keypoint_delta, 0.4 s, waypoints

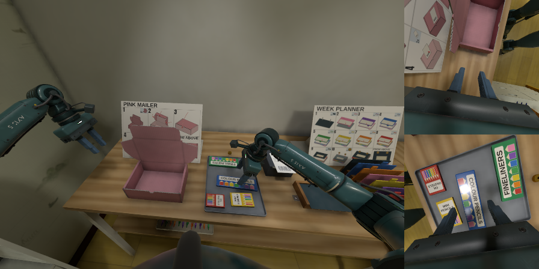R 160 498 369, -26 97 4, 15 -1 99, 71. L -392 363 394, 35 94 -3, -9 0 -100, 32. Base. Head -4 38. Camera 571, 0 61 79, 100 0 0

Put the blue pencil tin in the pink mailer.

R497555499499500503500499503 B500500500
